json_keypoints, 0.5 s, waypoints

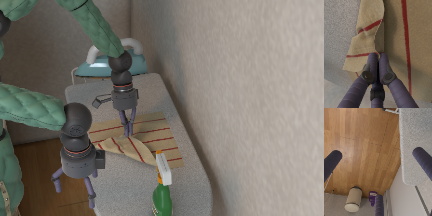R 494 32 1107, 0 0 -100, 0 100 0, 102. L 381 434 929, 27 -27 -92, -82 44 -37, 4. Camera 1072 -661 2155, -35 67 -65, 88 48 3
{"right": {"points": [494.5, 32.4, 1226.5, 494.3, -28.8, 1106.6, 494.2, 93.2, 1106.5]}, "left": {"points": [347.8, 466.9, 1039.7, 370.9, 439.6, 924.5, 390.4, 429.0, 933.4]}}

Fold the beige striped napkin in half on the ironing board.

{"right": {"points": [494.5, 32.4, 1226.5, 494.4, -28.7, 1106.5, 494.3, 93.3, 1106.4]}, "left": {"points": [259.1, 537.0, 1019.4, 302.3, 490.3, 917.2, 316.9, 483.0, 928.7]}}
